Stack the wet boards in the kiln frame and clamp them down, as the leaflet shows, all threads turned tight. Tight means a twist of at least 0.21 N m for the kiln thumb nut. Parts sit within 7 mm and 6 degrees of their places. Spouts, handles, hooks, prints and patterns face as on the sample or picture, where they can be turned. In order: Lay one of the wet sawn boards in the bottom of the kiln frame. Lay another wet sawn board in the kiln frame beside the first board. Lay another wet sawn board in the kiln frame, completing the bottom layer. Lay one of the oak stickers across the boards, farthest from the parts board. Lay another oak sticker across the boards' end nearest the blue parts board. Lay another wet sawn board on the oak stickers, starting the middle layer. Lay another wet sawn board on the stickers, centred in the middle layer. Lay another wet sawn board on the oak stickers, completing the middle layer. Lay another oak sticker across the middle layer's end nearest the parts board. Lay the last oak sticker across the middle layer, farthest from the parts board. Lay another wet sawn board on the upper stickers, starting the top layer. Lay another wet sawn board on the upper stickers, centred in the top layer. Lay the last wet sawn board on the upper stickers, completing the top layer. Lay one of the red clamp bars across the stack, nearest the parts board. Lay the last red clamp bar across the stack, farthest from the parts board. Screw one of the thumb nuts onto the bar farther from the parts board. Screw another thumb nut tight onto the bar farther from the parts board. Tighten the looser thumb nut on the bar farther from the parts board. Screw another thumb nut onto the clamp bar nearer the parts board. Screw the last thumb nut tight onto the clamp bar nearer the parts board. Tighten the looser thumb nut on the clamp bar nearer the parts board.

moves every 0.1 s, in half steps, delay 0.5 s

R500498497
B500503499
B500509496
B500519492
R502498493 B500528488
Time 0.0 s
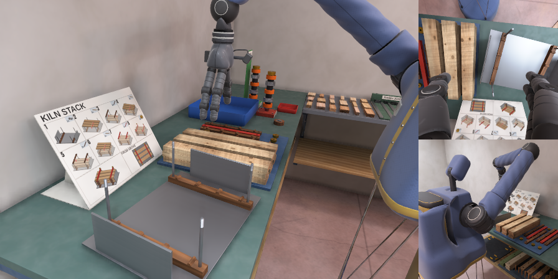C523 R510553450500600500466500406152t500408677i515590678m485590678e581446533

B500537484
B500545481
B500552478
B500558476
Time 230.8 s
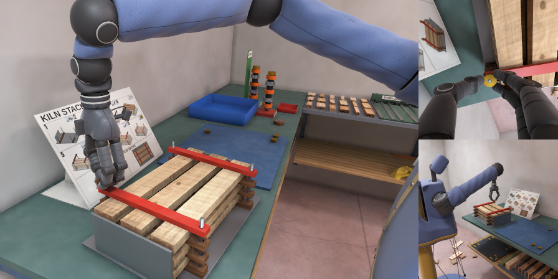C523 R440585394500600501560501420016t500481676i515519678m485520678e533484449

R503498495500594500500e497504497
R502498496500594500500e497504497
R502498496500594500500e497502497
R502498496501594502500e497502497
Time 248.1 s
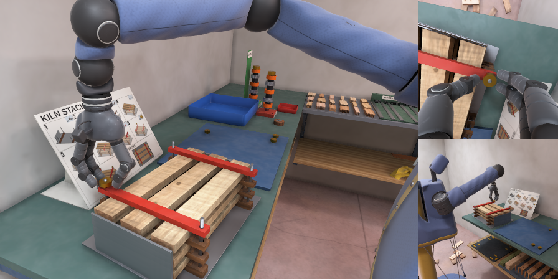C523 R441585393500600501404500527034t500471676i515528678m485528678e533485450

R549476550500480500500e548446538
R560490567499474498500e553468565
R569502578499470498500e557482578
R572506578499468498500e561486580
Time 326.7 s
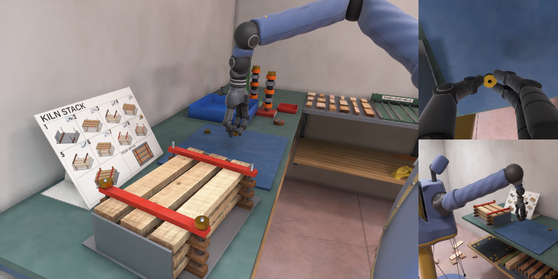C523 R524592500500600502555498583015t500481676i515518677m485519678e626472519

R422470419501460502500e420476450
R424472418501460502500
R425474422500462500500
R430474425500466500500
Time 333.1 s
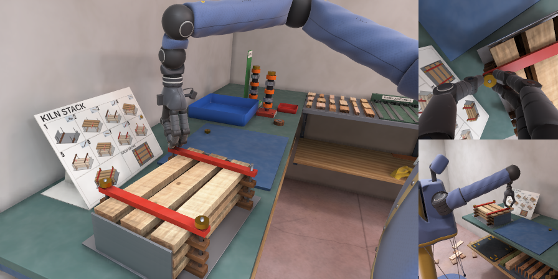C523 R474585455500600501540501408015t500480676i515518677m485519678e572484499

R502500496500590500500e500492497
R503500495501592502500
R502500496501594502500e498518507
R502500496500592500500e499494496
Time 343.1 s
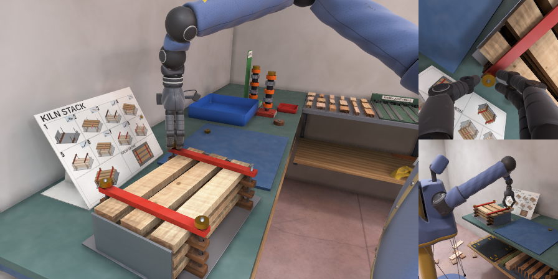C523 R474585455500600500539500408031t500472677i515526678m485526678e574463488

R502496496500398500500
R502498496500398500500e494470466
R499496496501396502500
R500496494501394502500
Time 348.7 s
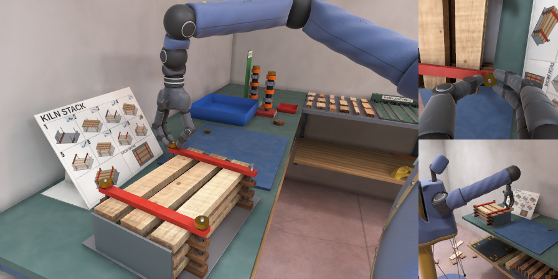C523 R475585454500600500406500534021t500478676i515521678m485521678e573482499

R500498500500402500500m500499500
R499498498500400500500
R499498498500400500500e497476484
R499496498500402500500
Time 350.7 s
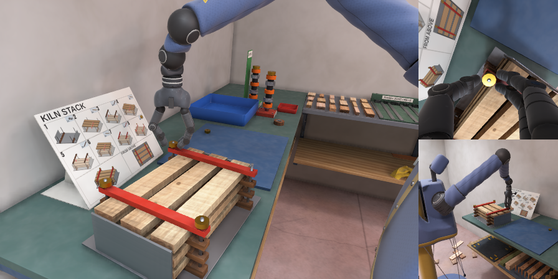C523 R474585454500600500598500521031t500472676i515526678m485526678e573450476

R503496497500392500500
R503496497500394500500t500503500i500496500m500497500
R503496497500410500500t500510500i500495500m500490500e496492480
R503498497500432500500i500495500e499510511
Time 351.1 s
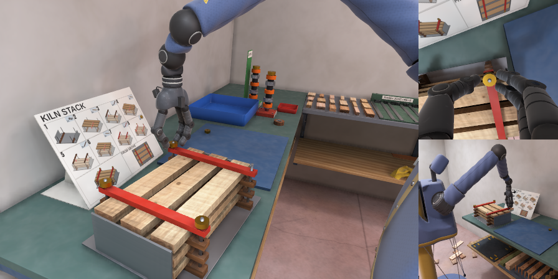C523 R474585454500600501553500585031t500472676i515526678m485526678e573442467

R500500497500464500500t500504500i500495500m500496500
R500498497500488500500t500502499i500497499m500498499
R500498497500498500500t500510496i500492497m500492497
Rt500518492i500487495m500487495
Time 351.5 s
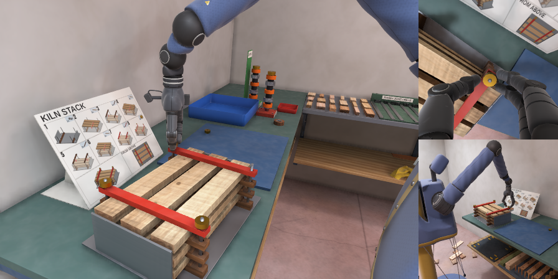C523 R475585454500600501478499598028t500474676i515525678m485525678e572437459

R499498496500504500500t500515494i500489496m500488496e496512511
R499498496500522500500t500515494i500489496e499524530
R499498496500544500500t500515494i500488496m500487496
R499498496500574500500t500517493i500487495m500486495
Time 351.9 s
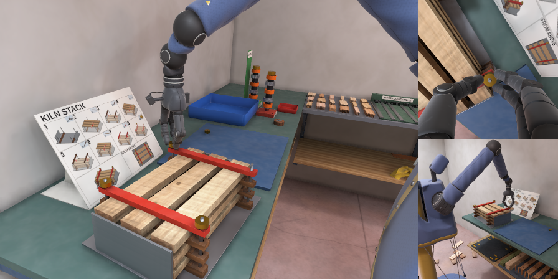C523 R475585454500600501455499590019t500479677i515521678m485520678e572438460

R498498494500596500500t500515494i500488496m500487496
R496498495500604500500t500517493i500487495m500486495
R497498497500604500500t500520491i500484494m500483493
R497498497500604500500
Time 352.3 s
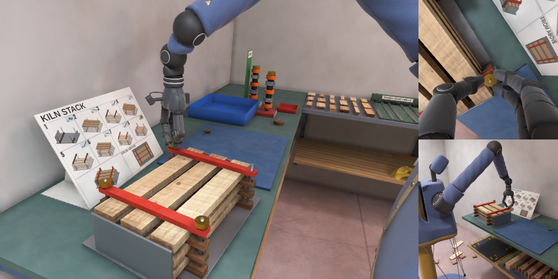C523 R475585454500600500466500594016t500481676i515520678m485519678e573441465

R499498498500604500500e496538535
R499498498500604500500
R499498498501604502500
R500498500500604500500
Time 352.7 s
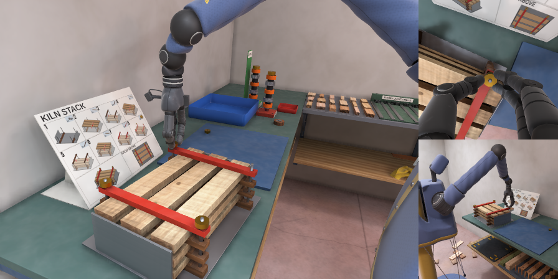C523 R474585454500600500534500594016t500481676i515520678m485519678e573448474

R500498500500604500500e495540528
R502498499500604500500
R502498499500604500500
R503498500500602500500e495538525
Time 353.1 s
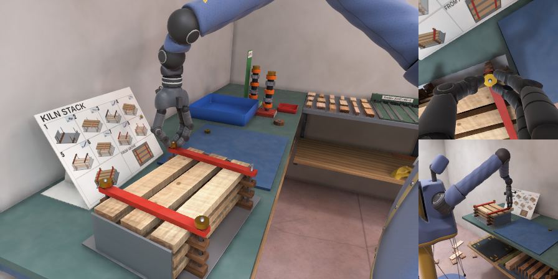C523 R473585454500600500590500544015t500481676i515520677m485519677e573456482

R504498499500600500500
R503498497500600500500
R503498497500600500500e494534518
R503498497502598499500
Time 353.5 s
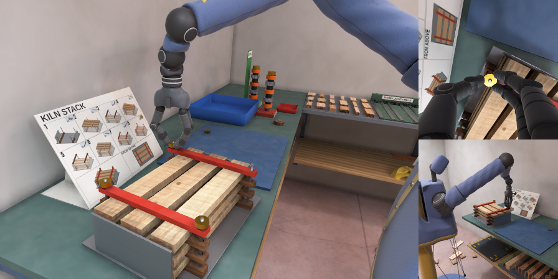C523 R473585455500600500595500468015t500481676i515520677m485519677e574464488

R505498496502598499500
R505498496500600500500e499534517
R505498496500600500500
R505498496500600500500
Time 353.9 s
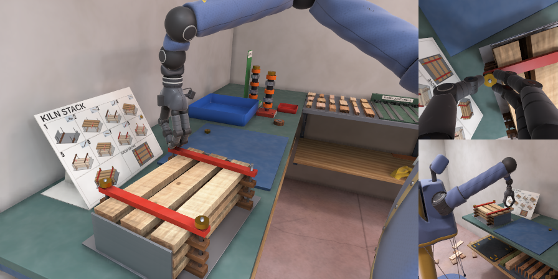C523 R474585455500600500548500412015t500481676i515519677m485518677e574470493

R503498495500598500500e496530514
R505498493500598500500
R502498493500596500500
R502498493500592500500e497524508
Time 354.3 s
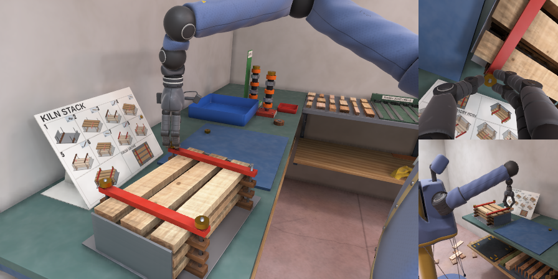C523 R474585456500600500477500403015t500481676i515520677m485519677e574477496

R502498493500590500500e496508501
R501498492500592500500e494508500
R501498492500594500500
R499498493500586500500e496504498
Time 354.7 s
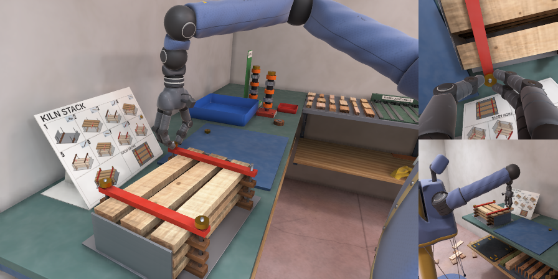C523 R475585455500600500417500444015t500481676i515519677m485519677e573483499

R500498494500568500500e498472486
R500498494500542500500e501470486
hold
hold
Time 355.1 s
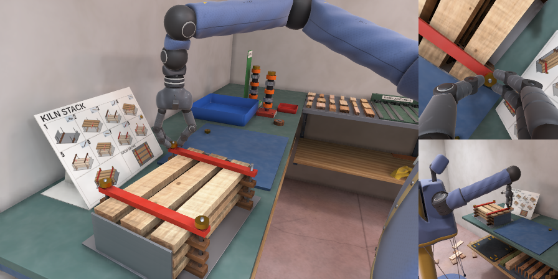C523 R475585455500600500400500509015t500481676i515519677m485519677e573485500

R500498497500500500500
Ri500486495m500484495
R500498494t500514495i500490497m500489497
Rt500506498i500495499m500495499
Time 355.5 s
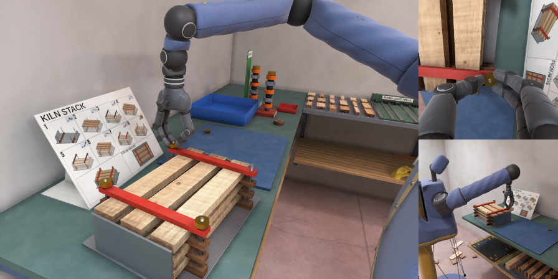C523 R475585454500600500413500549015t500481676i515520677m485519677e573480498

Rt500499500i500500499m500500499
Rt500498500i500501500m500501500
Rt500497500i500502500m500502500
Rt500496500i500503500m500503500
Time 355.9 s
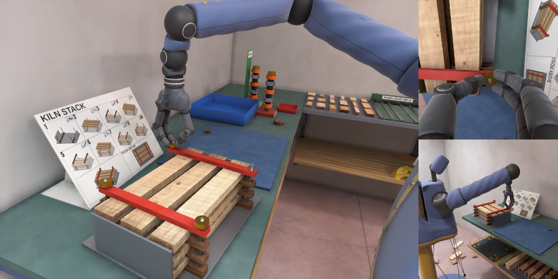C523 R475585454500600500413500550017t500481676i515520678m485520678e573480498

R500498497t500493500i500506500m500506500
R500498497i500507500m500507500
Ri500504500m500506500
Rm500502500
hold
Rt500499500
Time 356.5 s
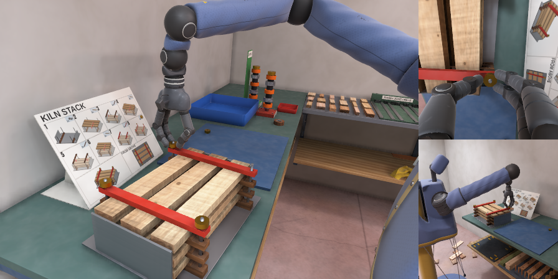C523 R475585454500600500413500550023t500477676i515523678m485523678e573480498

hold
hold
R500494497e499494496
R500488497e501482492
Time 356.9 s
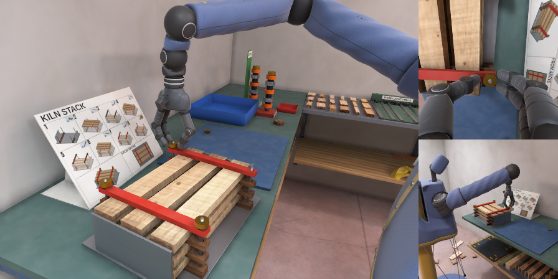C523 R475586454500600500413500550034t500471676i515528678m485528678e573480498

R503478503500498500500e507462486
R505470512500494500500e513448481
R509470532500486500500e522448486
R514476554500480500500e531466502
R521492577500474500500e537488518
R526508591500468500500e539502527
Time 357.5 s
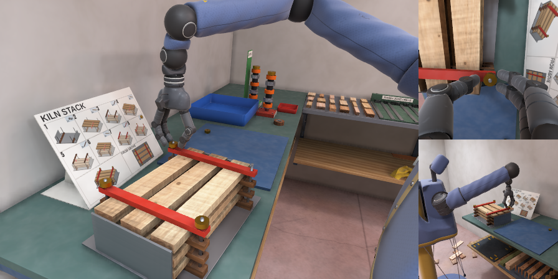C523 R475584455500600500413500549034t500471676i515528678m485528678e574475496

R528514600500464500500e539506530
R525516600501462502500e535506528
R526516601501462502500e533520532
R528518600502462499500e532526534
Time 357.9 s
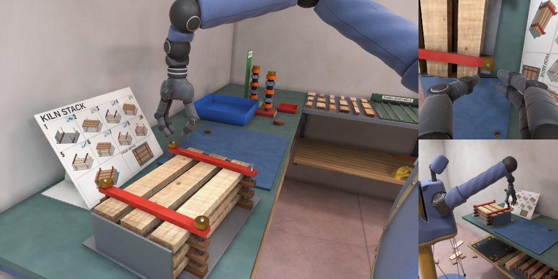C523 R478579466500600500407500536034t500471676i515528678m485528678e581466496

R529520601502462499500e528520526
R529518601501462502500e525510520
R528518600501462502500e523510517
R528518600503462500500e518526524
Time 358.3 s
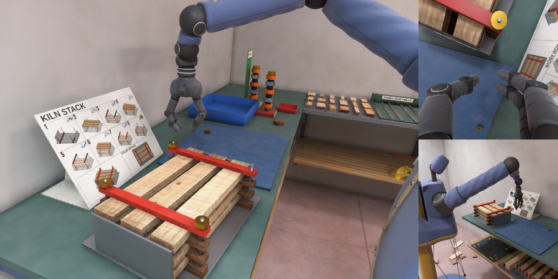C523 R483583488499600500400500509034t500471676i515528678m485528678e589468502

R528520600503462500500e516540528
R528522600500462500500
R528520600500462500500e508532519
R526520601503460500500e503534519
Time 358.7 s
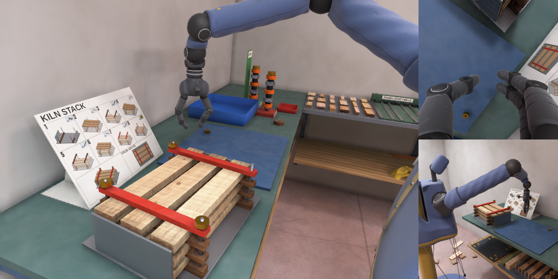C523 R489588511499600499402499481034t500471676i515528678m485528678e596470507

R526522601503462500500e503546521
R526522601503462500500e496544517
R527524598503462500500e492548515
R523520591503464500500e488548513
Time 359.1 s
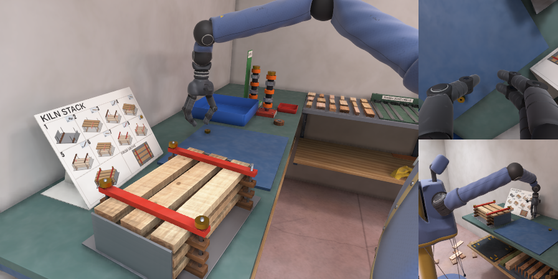C523 R495593533500600498411499454034t500471676i515528678m485528678e600477513

R520518575503472500500e482538507
R515510558501478502500
R509504532503486500500
R505500515503492500500
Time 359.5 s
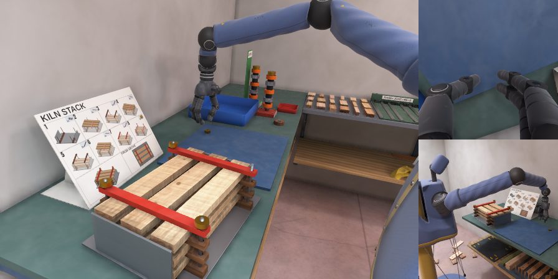C523 R500598556500600499428499430034t500471676i515528678m485528678e601485516

R501498502
hold
R500496497
hold
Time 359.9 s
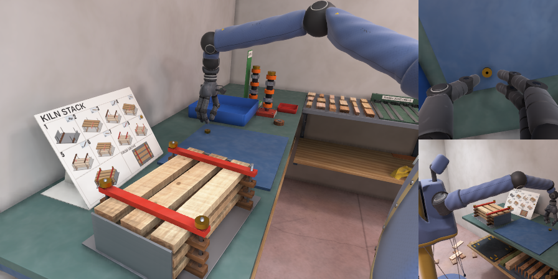C523 R503602569499600499441499419034t500471676i515528678m485528678e599489518

hold
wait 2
R500494494
hold
hold
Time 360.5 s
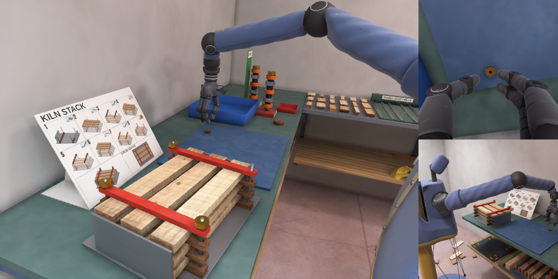C523 R503602570499600500442499418034t500471676i515528678m485528678e599489518

hold
R500498497
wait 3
R502504496
R500516494e490532506
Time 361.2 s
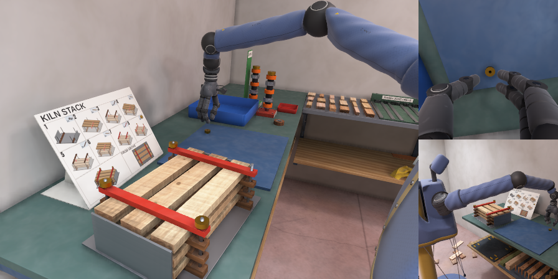C523 R503602570499600500442499418034t500471676i515528678m485528678e599489518

R499538493e492550512
R500556494e489554512
R500556494
R502540496
R502518496
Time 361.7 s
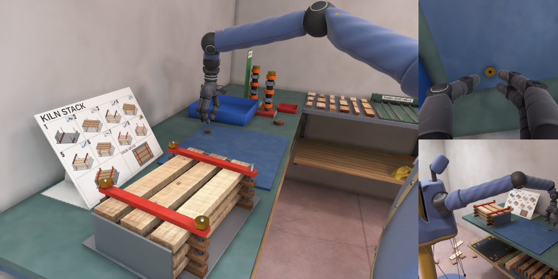C523 R503603570499600500442499418034t500471676i515528678m485528678e599491518

R502504496t500503500i500496500m500496500
R499500496t500511500i500489500m500489500
R499500496i500489500m500489500
R500500497t500502500i500498500m500498500
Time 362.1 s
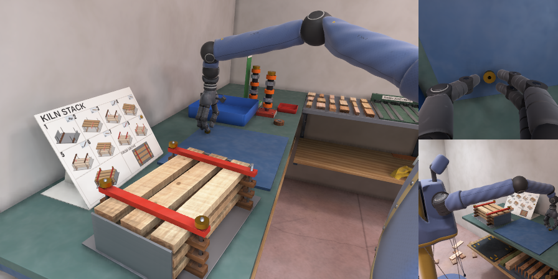C523 R503615569500600499442499418034t500471676i515528678m485528678e599499520

Rt500507497i500496498m500495498
Rt500515493i500490495m500489495
Rt500520491i500486494m500485494
Rt500515494i500489496m500487495
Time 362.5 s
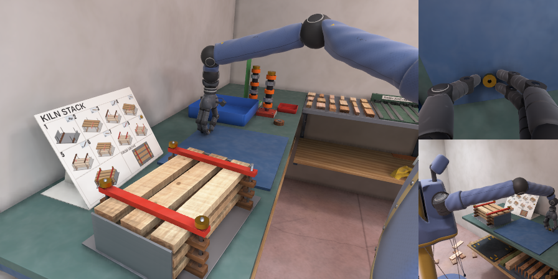C523 R503617569499600500442499418023t500477676i515522678m485522678e599500521

R502492496t500511496i500491497m500488496
R500486494
R501476486500496500500
R505468472500490500500t500512496i500491498
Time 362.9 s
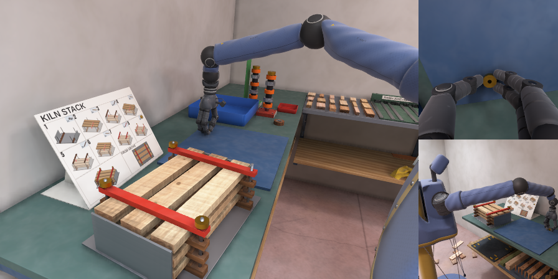C523 R503617569499600500442499418017t500480675i515519677m485520677e599500521

R509460452500482500500
R514456433500474500500t500514495i500490497m500487496
R515458416499468498500t500517493i500488496m500485495
R516460405499464498500t500519492i500486495m500484494
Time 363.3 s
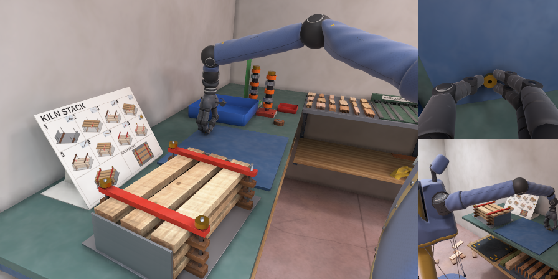C523 R503616569499600500443499418017t500480675i515519677m485520677e600498521

R517464401499462498500e525460495
R519466399499462498500t500519492m500483494
R516464399499462498500i500486495
R518464398499460498500
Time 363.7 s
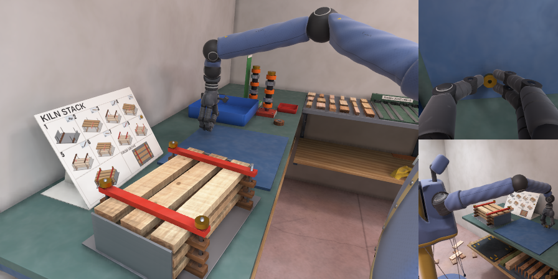C523 R505608558499600500456500410016t500480675i515519677m485520677e607490521

R518464398499460498500
R518466398499460498500e509468489
R518466398496462498500e507466486
R519466396496462498500
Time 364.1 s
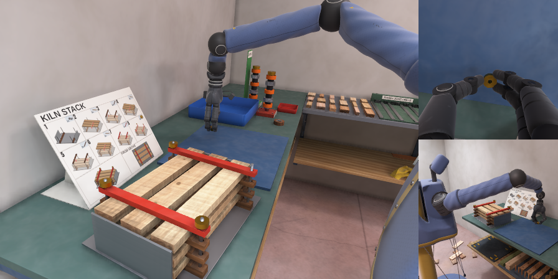C523 R509601537500600500483500402016t500481675i515518677m485520677e614481520

R519468396499460498500
R519468394499460498500
R520468391497462497500e497472484
R521470390497462497500e494470481
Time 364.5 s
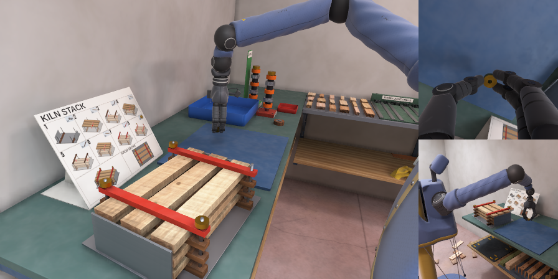C523 R513594516500600501512501401016t500481675i515518677m485520678e618473518

R521468390497460500500e493470480
R521470390497460500500e492472481
R521470392496462498500e486474480
R521470390497462497500e482474479
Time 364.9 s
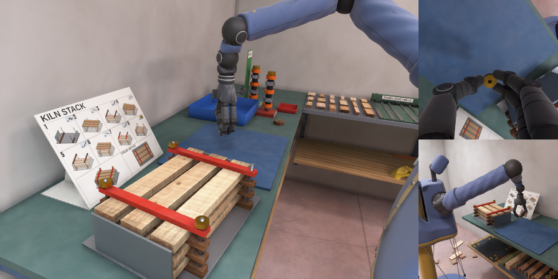C523 R518588494501600501540500408016t500481675i515518677m485520678e619466514

R520470391499460498500e478474474
R521472392499460498500e479474473
R518476395496460498500e475476474
R516482399496462498500e471480475
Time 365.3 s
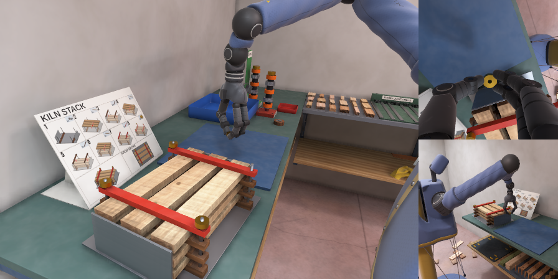C523 R523582471501600501565500424016t500481675i515518677m485520678e617458509

R513492405497462500500e465484475
R511500409497462500500e461490473
R508502414497462497500e458492473
R506504418497464497500e457496474
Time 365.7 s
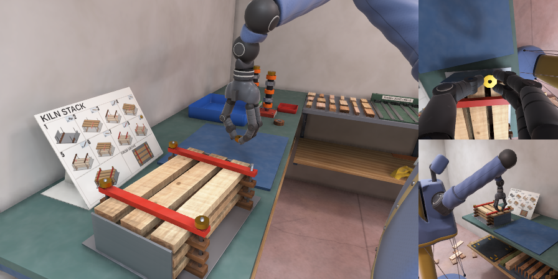C523 R528577448502600501584499446016t500481675i515518677m485520678e612451503

R506504434497470500500e466498479
R505502451497478500500
R504500468497486500500
R503500482
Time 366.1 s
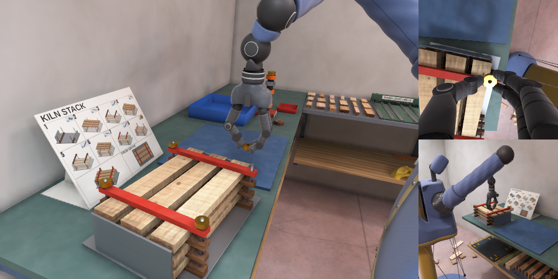C523 R531576429502600501596498472016t500481675i515518677m485520678e603447495

R501498492500498500500
hold
hold
R500498497
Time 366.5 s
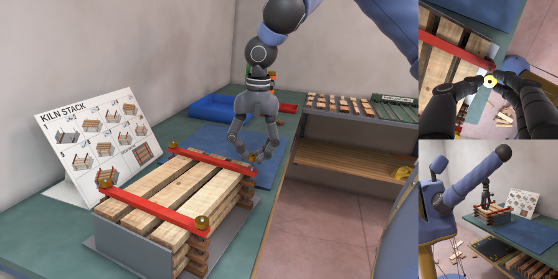C523 R532577416503600500600497492016t500481675i515518677m485520678e597446491

Rm500482493
hold
hold
hold
